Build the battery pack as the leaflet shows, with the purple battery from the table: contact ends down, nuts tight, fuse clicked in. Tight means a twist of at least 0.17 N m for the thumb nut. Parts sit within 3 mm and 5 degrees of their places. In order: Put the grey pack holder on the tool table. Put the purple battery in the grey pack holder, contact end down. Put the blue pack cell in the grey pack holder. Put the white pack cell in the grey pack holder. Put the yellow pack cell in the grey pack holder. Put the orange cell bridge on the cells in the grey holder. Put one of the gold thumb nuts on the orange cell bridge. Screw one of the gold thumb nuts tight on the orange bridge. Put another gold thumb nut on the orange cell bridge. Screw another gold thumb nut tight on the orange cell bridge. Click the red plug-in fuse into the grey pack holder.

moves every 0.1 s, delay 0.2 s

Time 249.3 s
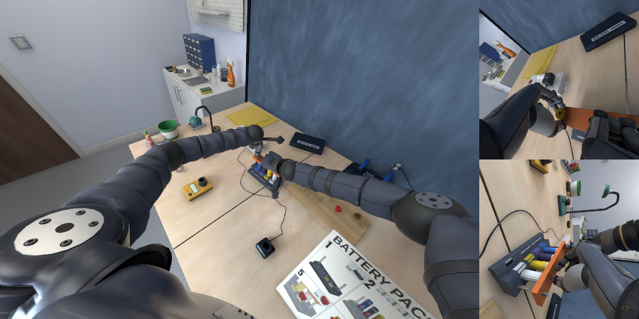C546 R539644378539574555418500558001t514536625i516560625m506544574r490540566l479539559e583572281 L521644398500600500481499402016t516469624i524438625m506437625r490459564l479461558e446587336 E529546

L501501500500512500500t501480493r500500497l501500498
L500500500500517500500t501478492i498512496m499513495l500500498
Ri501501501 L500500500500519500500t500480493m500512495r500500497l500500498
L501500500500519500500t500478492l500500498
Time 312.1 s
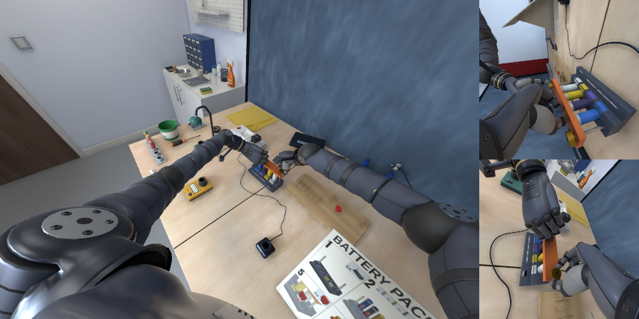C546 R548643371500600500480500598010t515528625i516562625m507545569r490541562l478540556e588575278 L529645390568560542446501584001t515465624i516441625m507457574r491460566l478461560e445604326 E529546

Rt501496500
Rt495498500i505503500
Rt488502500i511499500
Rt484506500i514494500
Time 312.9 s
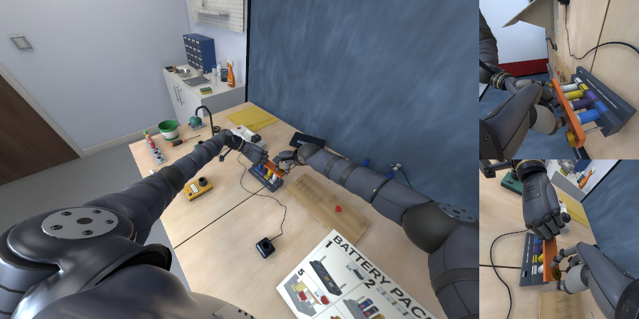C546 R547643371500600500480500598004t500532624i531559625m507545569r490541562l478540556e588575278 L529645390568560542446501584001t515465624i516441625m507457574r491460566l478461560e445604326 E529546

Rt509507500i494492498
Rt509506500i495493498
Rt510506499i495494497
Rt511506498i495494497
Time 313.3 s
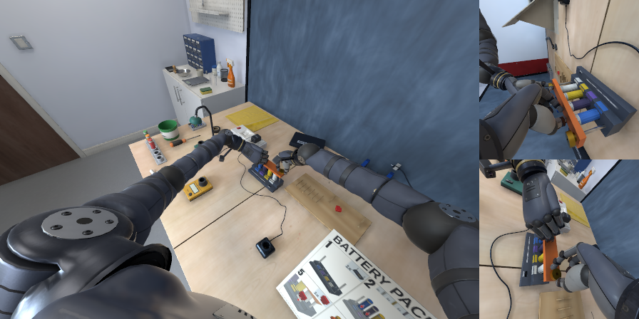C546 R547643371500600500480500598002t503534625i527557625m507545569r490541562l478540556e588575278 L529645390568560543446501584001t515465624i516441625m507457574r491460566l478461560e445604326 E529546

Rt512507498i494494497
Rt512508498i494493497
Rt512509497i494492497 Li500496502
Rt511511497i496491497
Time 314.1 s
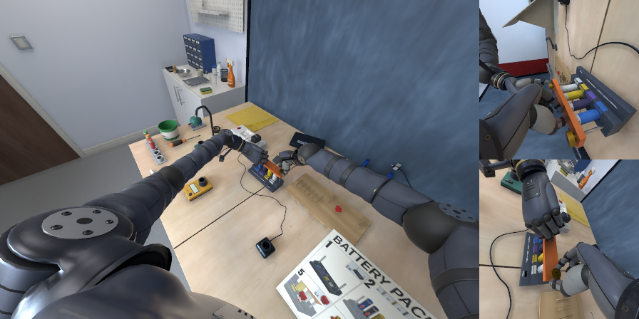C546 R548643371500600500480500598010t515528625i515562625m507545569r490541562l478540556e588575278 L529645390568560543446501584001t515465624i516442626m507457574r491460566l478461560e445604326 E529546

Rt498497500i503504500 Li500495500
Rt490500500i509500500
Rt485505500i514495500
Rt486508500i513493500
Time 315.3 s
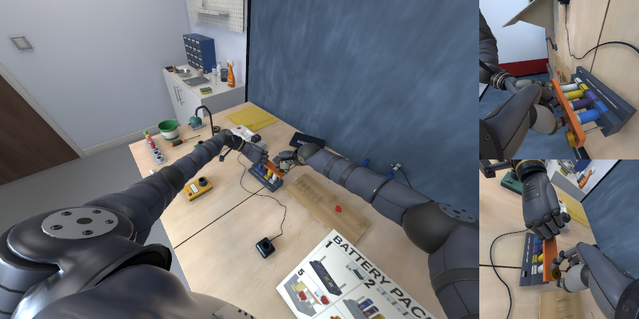C546 R547643371500600500481500598002t503533625i527557625m507545569r490541562l478540556e588575278 L529645390568560543446501584001t515465624i516441625m507457574r491460566l478461560e445604326 E529546

Rt512508498i494493497 Li500496502
Rt512509497i494493497
Rt512511497i494492497
Rt511512496
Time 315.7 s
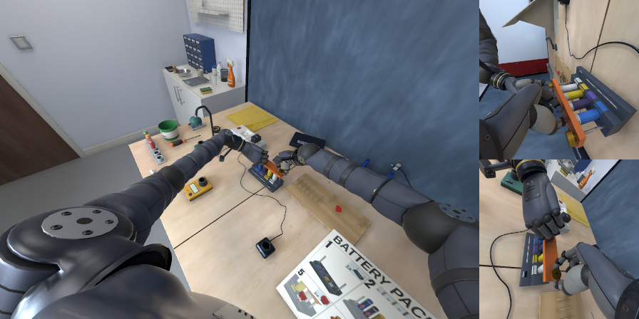C546 R548643371500600500480500598008t508529625i521560626m507545569r490541562l478540556e588575278 L529645390568560542446501584001t515465624i516441626m507457574r491460566l478461560e445604326 E529546

hold
Rt504499500i499503500 L500515499
Rt502496500i499506500
Rt500496500i500505500
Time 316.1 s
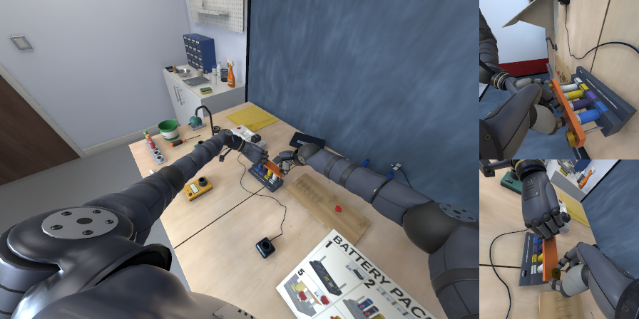C546 R548643371500600500481500598011t515527625i515562625m507545569r490541562l478540556e588575278 L529645390568560542447501584001t515465624i516441626m507457574r491460566l478461560e445604326 E529546

Rt494499500i506502500
Rt487503500i512498500
Rt485507500i515494500 Li501496501
Rt490508499i510492499
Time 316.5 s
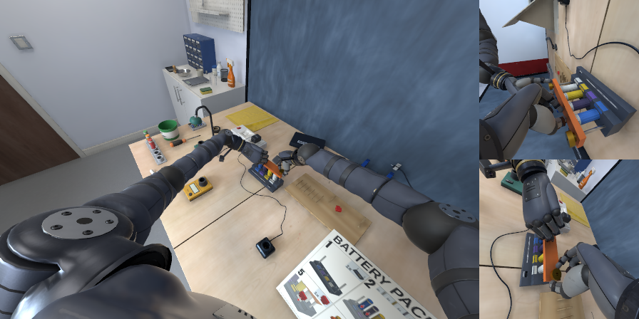C546 R547643371500600500480500598014t506526625i524565626m507545569r490541562l478540556e588575278 L529645390568560543446501584001t515465624i516441626m507457574r491460566l478461560e445604326 E529546

Rt498509499i502491499
Rt506510499i495490498
Rt509511499i493489497
Rt510507500i495492498 Li501495500
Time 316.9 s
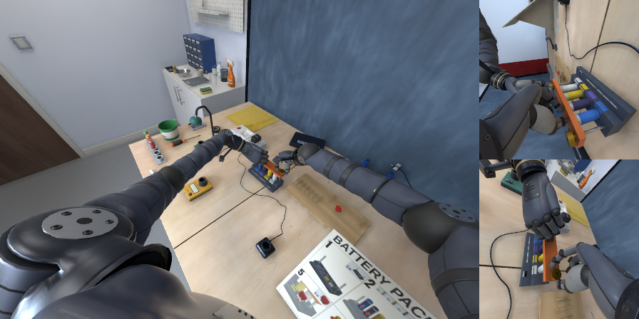C546 R547643371500600500481500598001t501534624i530557625m507545569r490541562l478540556e588575278 L529645390568560543446501584001t515465624i516441626m507457574r491460566l478461560e445604326 E529546

Ri495493497
Rt510507499i494493497
Rt511507498i494493496
Rt511508497i494492496 L499515499
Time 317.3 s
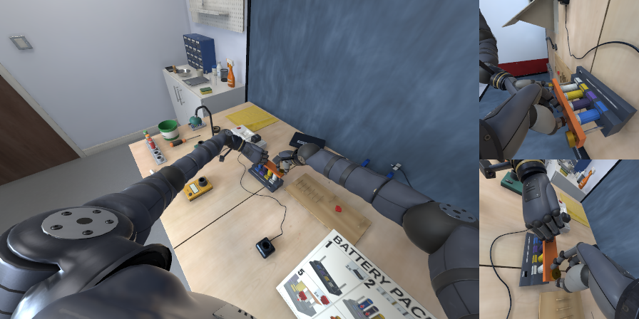C546 R547643371500600500480500598004t505532625i526559626m507545569r490541562l478540556e588575278 L529645390568560543446501584001t515465624i516441624m507457574r491460566l478461560e445604326 E529546

Rt511509497i494492496 Li500496502
Rt510510497i494491497 Li501497502
Rt510511497
Ri498490497
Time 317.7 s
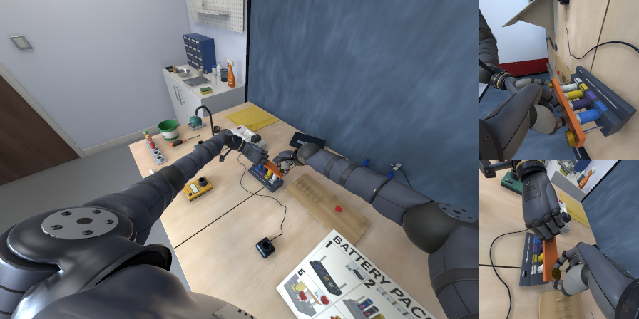C546 R548643371500600500480500598009t513529625i518562625m507545569r490541562l478540556e588575278 L529645390568560543446501584001t515465624i516441625m507457574r491460566l478461560e445604326 E529546

R500502502t503499500i498502500
Rt502496499i499505500
Rt501496499 Li501496502
Rt496497500i504503500
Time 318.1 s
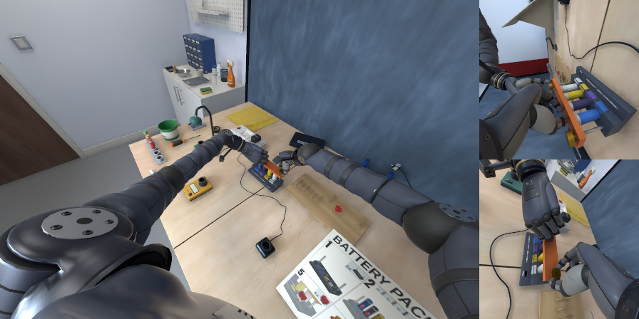C546 R547643371500600500480500598012t516526625i515564625m507545569r490541562l478540556e588575278 L529645390568560543446501584001t515465624i516441625m507457574r491460566l478461560e445604326 E529546

Rt489501500i510500500
Rt484505500i514495500 L500515499
Rt486508500i512493500
Rt495509500i505492499
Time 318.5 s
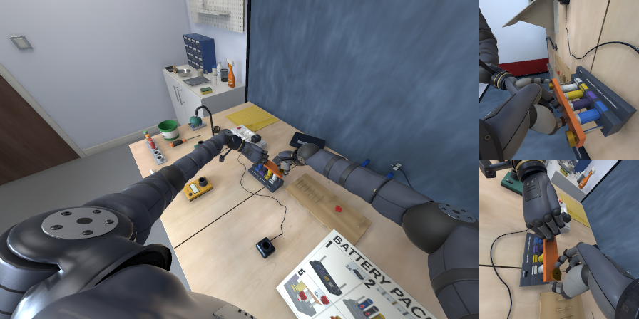C546 R547643371500600500480500598014t506526624i525565626m507545569r490541562l478540556e588575278 L529645390568560543446501584001t515465624i516441626m507457574r491460566l478461560e445604326 E529546

Rt504510499i498491498
Rt509511499i494489497 Li501497501
Rt510507500i494492498
hold
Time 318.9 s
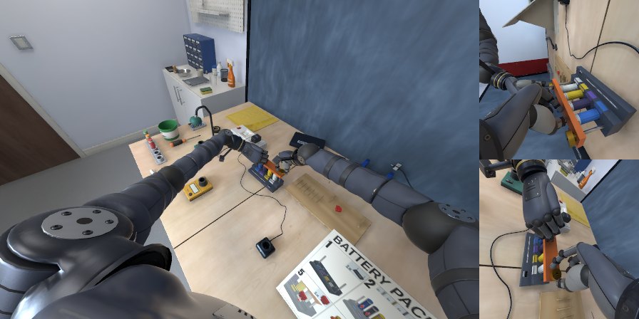C546 R548643370500600500481500598001t502535624i529556625m507545569r490541562l478540556e588575278 L529645390568560543446501584001t515465624i516441626m507457574r491460566l478461560e445604326 E529546

Rt510506499i495494497 L500515499i501496500
Ri495494497
Rt512506498i494494497
Rt513507498i494493497
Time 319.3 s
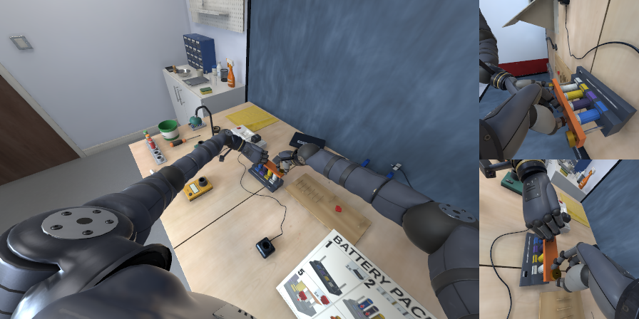C546 R547643370500600500480500598003t504533625i526558625m507545569r490541562l478540556e588575278 L529645390568560543446501584001t515465624i516441625m507457574r491460566l478461560e445604326 E529546

Rt513508497i494493497
Rt513510497i495492497
hold
Rt507500500i497502500 Li501497502
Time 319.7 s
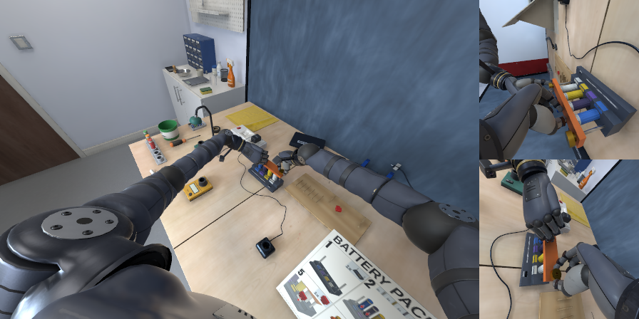C546 R547643370500600500480500598009t510529624i518561625m507545569r490541562l478540556e588575278 L529645390568560543446501584001t515465624i516441625m507457574r491460566l478461560e445604326 E529546

Rt505498500i498504500
Rt504496500i498506500 L500514499
Rt499497500i501504500 L500514499
Rt492499500i507501500
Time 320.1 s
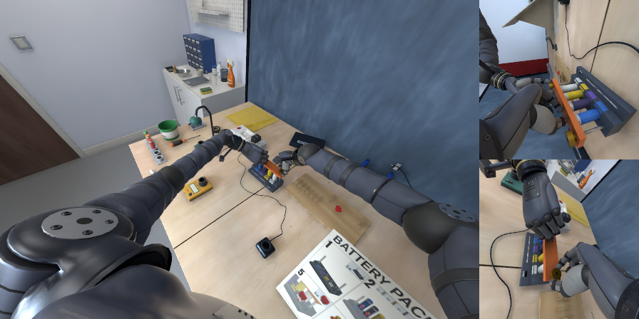C546 R548643371500600500480500598014t516526625i515565625m507545569r490541562l478540556e588575278 L529645390568560542446501584001t515465624i516441626m507457574r491460566l478461560e445604326 E529546

Rt486504500i513497500
Rt485507500i514493500
Rt491508499i508492499
Rt500509499i500491499
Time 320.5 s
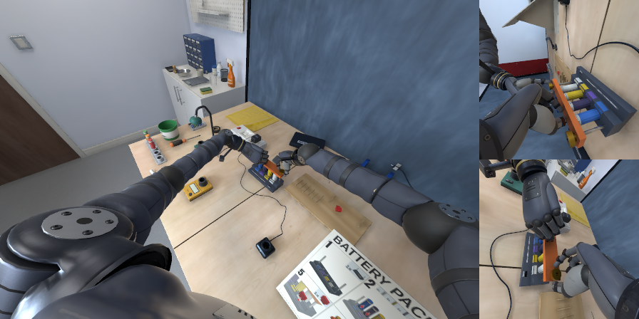C546 R547643370500600500481500598011t503527625i528564626m507545569r490541562l478540556e588575278 L529645390568560542446501584001t515465624i516441626m507457574r491460566l478461560e445604326 E529546

Rt507511499i494490498
Rt509511499i493489497 Li501496501
Rt510506500i496493498
Rt510506499i496493497
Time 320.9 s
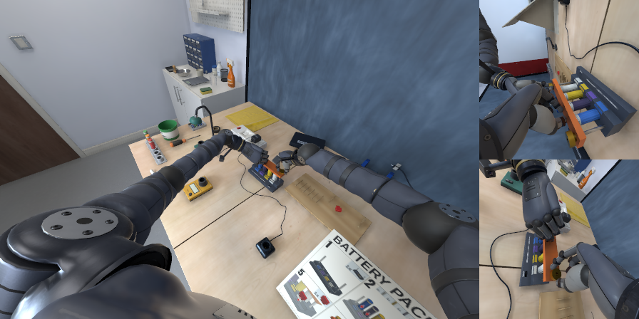C546 R547643371500600500480500598001t502535624i527556625m507545569r490541562l478540556e588575278 L529645390568560543446501584001t515465624i516441626m507457574r491460566l478461560e445604326 E529546

Rt510506499i495494497
Rt511506498i494494496
Rt513506498i494493497 Li501496501
Rt513507498i494493497
Rt513509498i494492497
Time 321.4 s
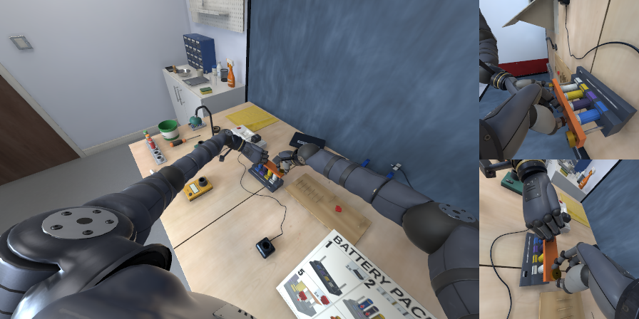C546 R547643370500600500480500598004t504532624i524559625m507545569r490541562l478540556e588575278 L529645390568560542446501584001t515465624i516441626m507457574r491460566l478461560e445604326 E529546

Rt513510497
hold
Rt506499500i498503500
Rt505496500i498506500
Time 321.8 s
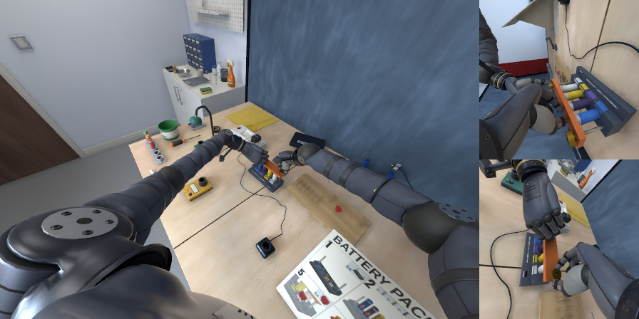C546 R547643370500600500480500598009t512528624i516561625m507545569r490541562l478540556e588575278 L529645390568560542446501584001t515465624i516441625m507457574r491460566l478461560e445604326 E529546

Rt503496500i499506500 Li501496501
Rt496498500i505503500
Rt488502500i511499500
Rt484506500i514494500
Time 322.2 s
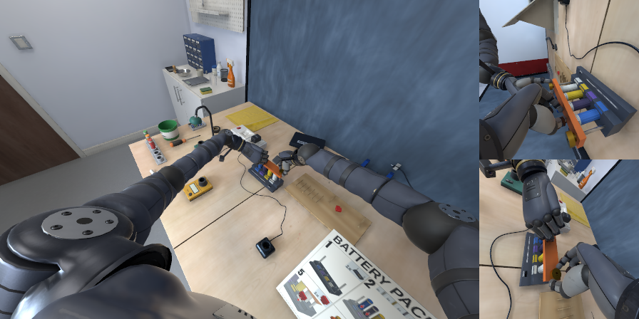C546 R547643370500600500480500598016t515524625i516567625m507545569r490541562l478540556e588575278 L529645390568560542446501584001t515465624i516441625m507457574r491460566l478461560e445604326 E529546

Rt488508500i511492500
Rt497509499i504492499
Rt505510499i497490498
Rt509511499i493489497
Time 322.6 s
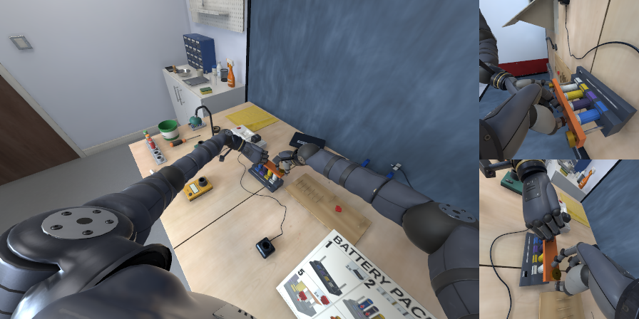C546 R547643370500600500481500598007t500530625i531560625m507545569r490541562l478540556e588575278 L529645390568560542446501584001t515465624i516441625m507457574r491460566l478461560e445604326 E529546

Rt510506500i495492498
Ri495493498
Rt510506499i495494497
Rt510506498i494494496
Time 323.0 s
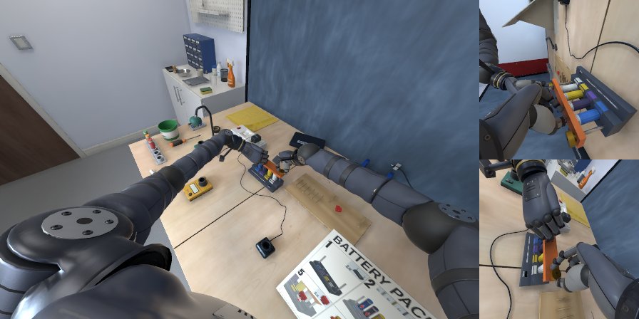C546 R547643371500600500481500598001t503534625i528556625m507545569r490541562l478540556e588575278 L529645390568560543446501584001t515465624i516441625m507457574r491460566l478461560e445604326 E529546

Rt512506498i494494497
Rt513507498i494493497
Rt513508498i494493497
Rt513510497i495492497
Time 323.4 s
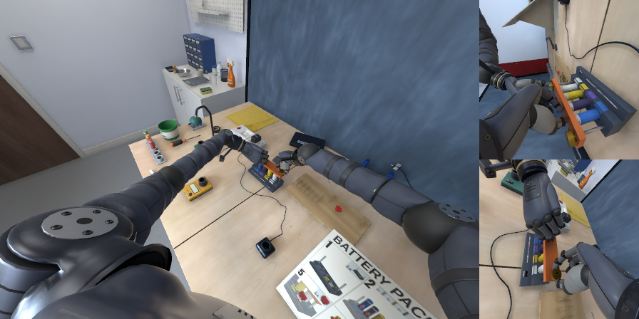C546 R547643370500600500480500598005t505532624i523559625m507545569r490541562l478540556e588575278 L529645390568560542446501584001t515465624i516441625m507457574r491460566l478461560e445604326 E529546

Rt512511497
Rt507500500i497502500
Rt505497500i498505500
Rt504496500i499506500
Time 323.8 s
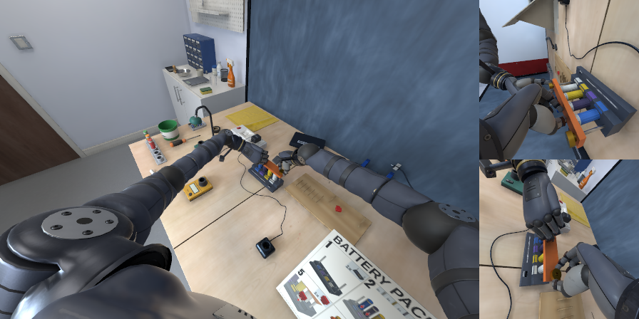C546 R547643370500600500480500598010t512528624i516561625m507545569r490541562l478540556e588575278 L529645390568560542446501584001t515465624i516441625m507457574r491460566l478461560e445604326 E529546

Rt499497500i503504500
Rt491500500i509501500
Rt485505500i513496500 Li501496502
R501502502t486508500i513493500
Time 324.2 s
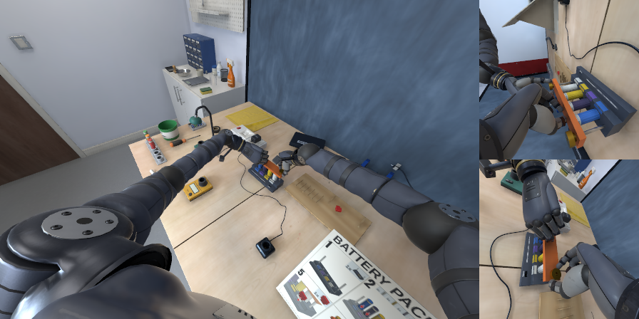C546 R547643370500600500480500598016t515524625i517567625m507545569r490541562l478540556e588575278 L529645390568560542446501584001t515465624i516441625m507457574r491460566l478461560e445604326 E529546

Rt493508500i507492500
Rt502509499i499491499
Rt508511498i494489497
Rt509510499i494489497
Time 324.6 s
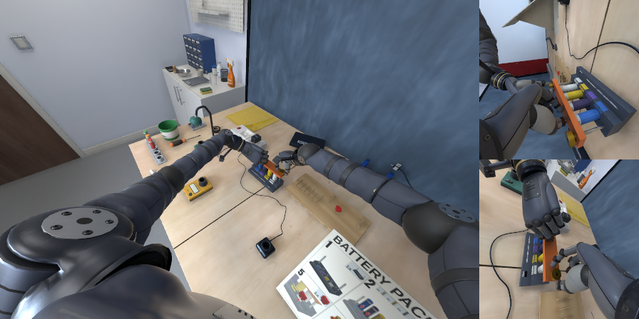C546 R548643371500600500481500598005t500532625i531559625m507545569r490541562l478540556e588575278 L529645390568560542446501584001t515465624i516441626m507457574r491460566l478461560e445604326 E529546

Rt509506500i495493498
Rt510506499
Rt510506499i494494497 Li501495500
Rt511506498i494494496
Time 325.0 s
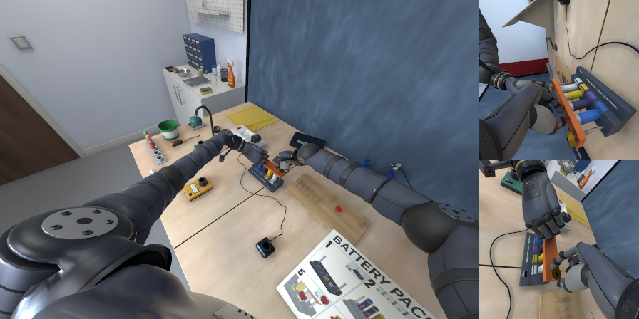C546 R548643371500600500481500598001t503534625i528556625m507545569r490541562l478540556e588575278 L529645390568560542446501584001t515465624i516442626m507457574r491460566l478461560e445604326 E529546

Rt512507497i494493496
Rt512509497i494493497
Rt512510497i495492497
Rt511511497i496491497 Li501496502
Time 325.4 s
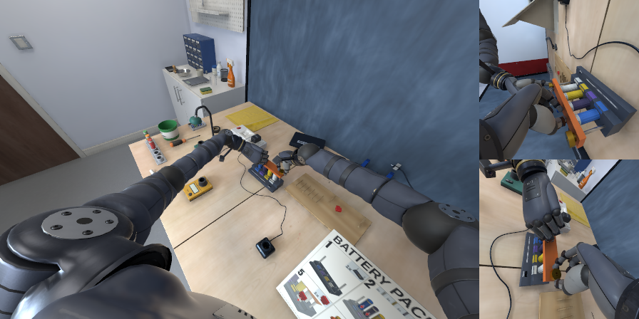C546 R547643370500600500480500598008t508529624i521560625m507545569r490541562l478540556e588575278 L529645390568560542446501584001t515465624i516441625m507457574r491460566l478461560e445604326 E529546

hold
Rt505499500i498504500
Rt503496500i499506500
Rt500497500i500506500
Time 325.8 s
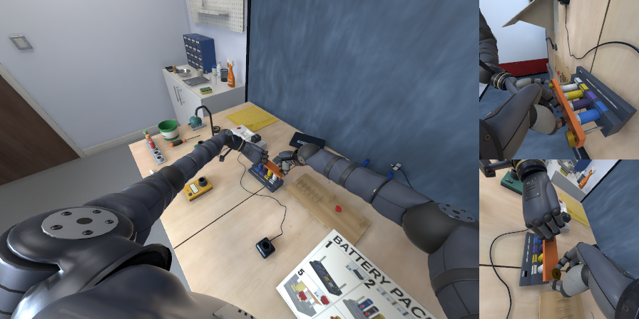C546 R548643371500600500480500598011t515527625i516562625m507545569r490541562l478540556e588575278 L529645390568560542446501584001t515465624i516441625m507457574r491460566l478461560e445604326 E529546

Rt493499499i506503500
Rt487503500i512498500
Rt485506500i514493500 L500514499i501496501
Rt490508500i510492500
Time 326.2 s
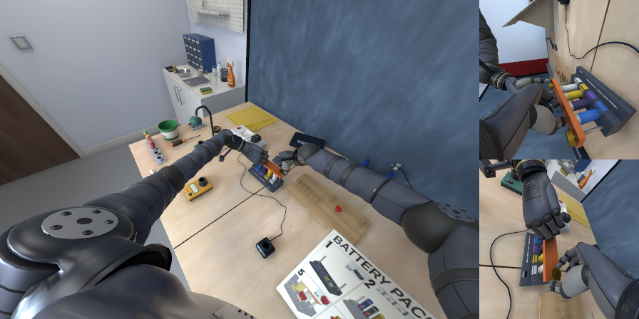C546 R547643371500600500480500598016t512525624i519567625m507545569r490541562l478540556e588575278 L529645390568560543446501584001t515465624i516441625m507457574r491460566l478461560e445604326 E529546

Rt498509499i502492499
Rt506511499i495490498
Rt509511499i493489497 Li501497502
Rt510507500i495492498 L500513499
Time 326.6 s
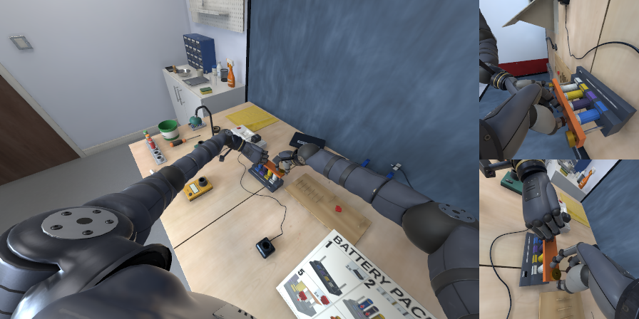C546 R548643371500600500481500598002t501534624i530557625m507545569r490541562l478540556e588575278 L529645390568560542446501584001t515465624i516441625m507457574r491460566l478461560e445604326 E529546

Ri496493497
Rt510506499i495493497
Rt511507498i494494497
Rt513507498i494494497
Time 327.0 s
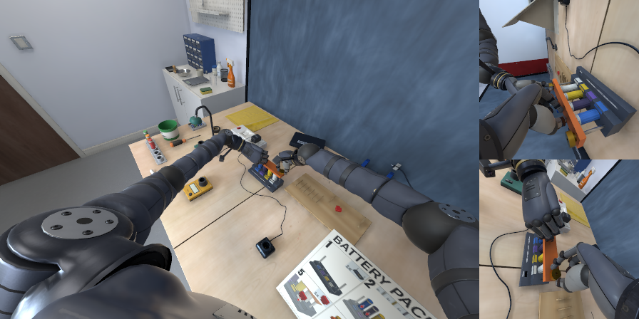C546 R548643371500600500481500598002t503534625i527557625m507545569r490541562l478540556e588575278 L529645390568560542447501584001t515465624i516442626m507457574r491460566l478461560e445604326 E529546

Rt513508497i494493496
Rt513509497i495492496 Li501496500
Rt512511497i495491497
hold
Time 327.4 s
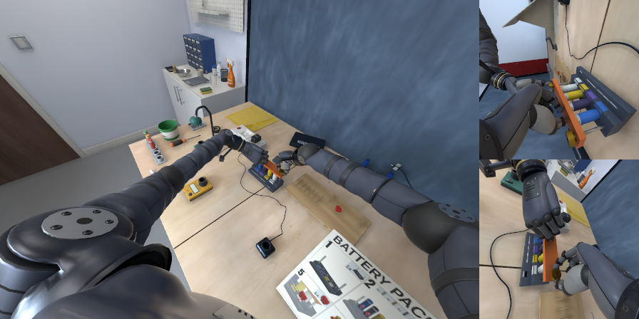C546 R548643371500600500480500598008t508529624i521560625m507545569r490541562l478540556e588575278 L529645390568560542447501584001t515465624i516442626m507457574r491460566l478461560e445604326 E529546

Rt506500500i498502501 Li501496501
Rt504497500i499505500
Rt503496500i499506500
Rt498498500i504504500
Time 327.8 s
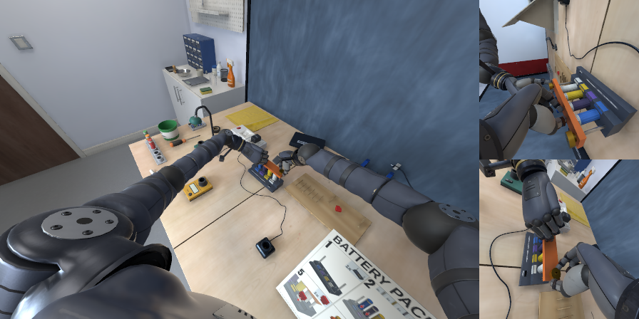C546 R548643371500600500480500598013t515526625i515563626m507545569r490541562l478540556e588575278 L529645390568560542447501584001t515465624i516441625m507457574r491460566l478461560e445604326 E529546

Rt490501500i510500500
Rt485505500i514495500
Rt486508500i512493500
Rt494509499i505492499
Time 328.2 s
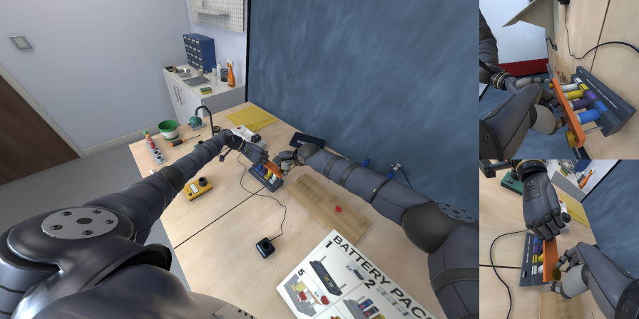C546 R547643371500600500480500598015t509525625i523566626m507545569r490541562l478540556e588575278 L529645390568560542447501584001t515465624i516441625m507457574r491460566l478461560e445604326 E529546

Rt503510499i498490498
Rt509511499i494488497
Rt510507500i494492498
Rt510506500
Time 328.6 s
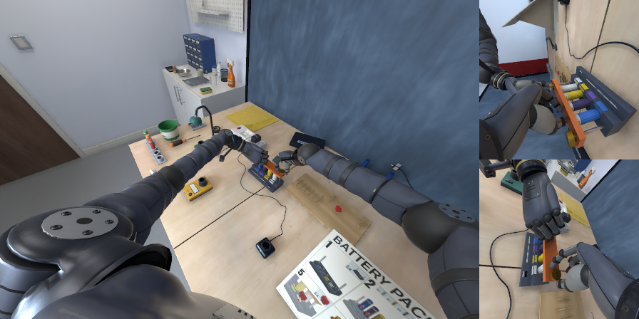C546 R548643371500600500481500598001t501534624i529556625m507545569r490541562l478540556e588575278 L529645390568560542447501584001t515465624i516441625m507457574r491460566l478461560e445604326 E529546

Rt510506499i495493497 Li501497502
Rt511507498i495493496
Rt512507498i494493497
Rt513507498i493493497
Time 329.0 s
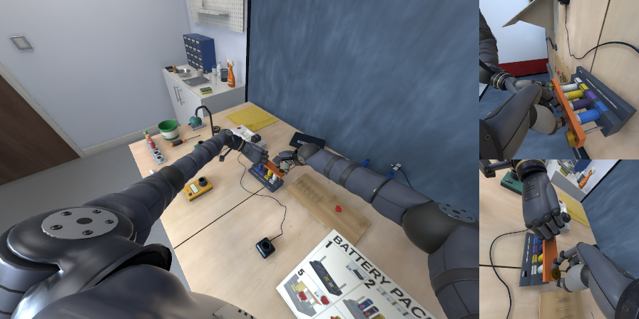C546 R548643371500600500480500598003t503533624i527557625m507545569r490541562l478540556e588575278 L529645390568560542447501585001t515465624i516441626m507457574r491460566l478461560e445604326 E529546

Rt514508498i494492497
Rt513510497i495491496 Li501496501
Ri497491497
Rt507499500i497502500
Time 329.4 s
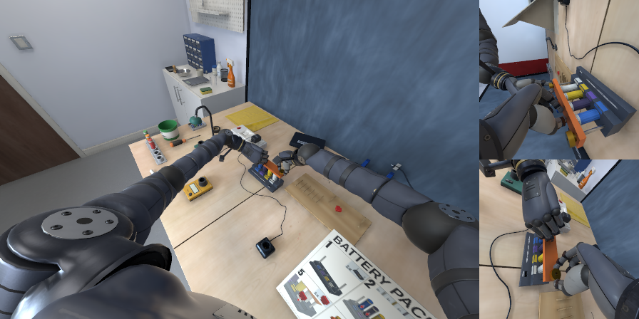C546 R548643371500600500480500598008t510529624i518561625m507545569r490541562l478540556e588575278 L529645390568560542447501585001t515465624i516442626m507457574r491460566l478461560e445604326 E529546

Rt506497500i499504500
Rt505495500i499506500
Rt501497500i502504500 Li501495500
Rt492500500i507502500
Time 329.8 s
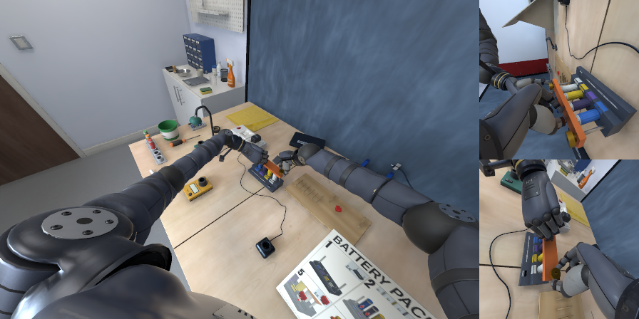C546 R548643371500600500480500598013t515526625i515564625m507545569r490541562l478540556e588575278 L529645390568560542447501585001t515465624i516442626m507457574r491460566l478461560e445604326 E529546

R501502502t486504500i513497500
Rt486507500i514493500
Rt491508500i508492500 L499514499
Rt500509500i500491499
